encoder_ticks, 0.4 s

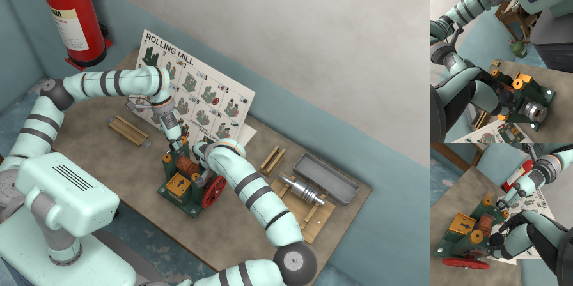R joints 103 65 -75 114 119 -61 20, 467 -56 206, -1 0 -100, 37 93 0, 23, tips 13 15 104, 13 64 105, 5 37 63. L joints 89 49 -53 94 147 -97 -17, 466 48 208, 0 0 -100, 37 93 0, 23, tips 12 -14 105, 12 -64 105, 5 -37 62. Torso joints 198. Base. Camera 16 -444 1335, 40 31 -86, 60 -80 -1
3222,2789,1191,3341,3406,1357,2271,23,13,15,104,13,64,105,5,37,63,3056,2609,1446,3119,3716,948,1849,23,12,-14,105,12,-64,105,5,-37,62,198,0,0,2048

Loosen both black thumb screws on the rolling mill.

3223,2789,1191,3340,3406,1357,2271,15,13,20,104,13,60,105,5,37,63,3057,2609,1445,3118,3717,947,1849,14,12,-21,104,12,-58,105,5,-37,62,198,0,0,2048
